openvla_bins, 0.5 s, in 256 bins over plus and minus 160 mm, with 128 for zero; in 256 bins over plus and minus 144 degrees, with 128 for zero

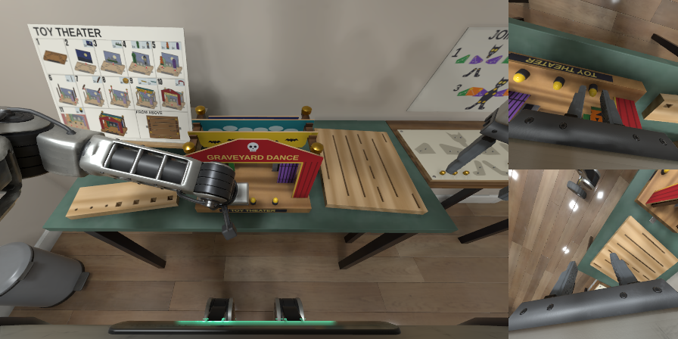R 365 14 301, 0 62 78, -70 -56 44, 60. L -68 87 526, 0 31 95, -100 0 0, 27. Base. Head 0 52. Camera 529, 0 -61 -79

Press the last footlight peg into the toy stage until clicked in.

128 128 128 128 128 128 140 77 133 101 127 127 127 138 128 128 128 128 128
